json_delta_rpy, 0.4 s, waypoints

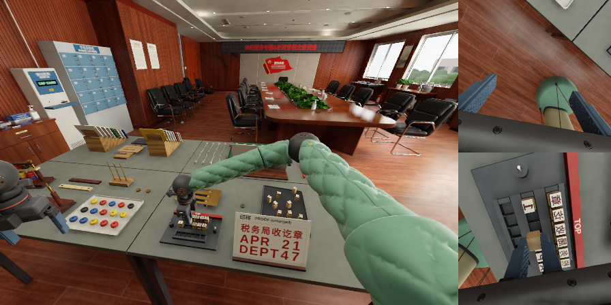R 697 15 87, 0 0 -100, 91 -41 0, 19. L 593 432 293, 0 0 -100, 0 -100 0, 110. Camera 150 -21 735, 84 -25 -48, -28 -96 1

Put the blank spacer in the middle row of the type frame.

{"right": {"position": {"x": 0.7, "y": -1.0, "z": -11.5}, "grip": 0.00}, "left": {"position": {"x": 0.2, "y": -0.1, "z": -0.1}, "rotation": {"roll": -0.1, "pitch": 0.0, "yaw": 0.0}}}
